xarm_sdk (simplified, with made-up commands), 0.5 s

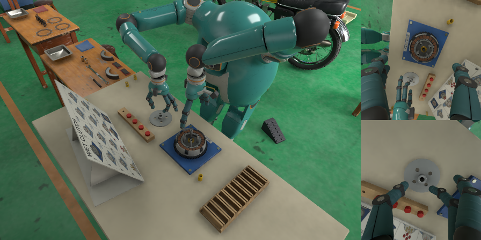R 406 -48 69, 0 0 -100, -53 85 0, 67, tips 0 -35 150, 12 74 147, -12 24 147. L 410 174 204, -1 1 -100, 97 25 0, 126, tips 0 76 145, 12 -74 146, -12 -74 147. Base. Camera 882 630 848, -46 -52 -72, -76 65 1
right.set_servo_cartesian([406.2, -48.2, 68.9, 179.9, -0.1, -147.9])
right.set_gripper_position(453)
right.move_thumb(0.0, -35.2, 149.8)
right.move_index(11.5, 73.9, 146.6)
right.move_middle(-11.5, 24.2, 147.3)
left.set_servo_cartesian([409.7, 174.1, 204.5, -179.9, -0.9, 104.3])
left.set_gripper_position(850)
left.move_thumb(0.0, 75.6, 145.3)
left.move_index(11.5, -74.2, 146.3)
left.move_middle(-11.5, -74.1, 146.5)
base.move(0.0, 0.0, 0.0)

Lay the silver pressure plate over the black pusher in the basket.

right.set_servo_cartesian([404.8, -45.8, 42.0, 180.3, -0.3, -149.2])
right.set_gripper_position(399)
right.move_thumb(0.0, -26.9, 146.3)
right.move_index(11.5, 74.5, 146.9)
right.move_middle(-11.5, 22.4, 147.0)
left.move_thumb(0.0, 75.9, 144.6)
left.move_index(11.5, -73.5, 146.4)
left.move_middle(-11.5, -73.2, 146.3)
base.move(0.1, 0.0, 0.0)
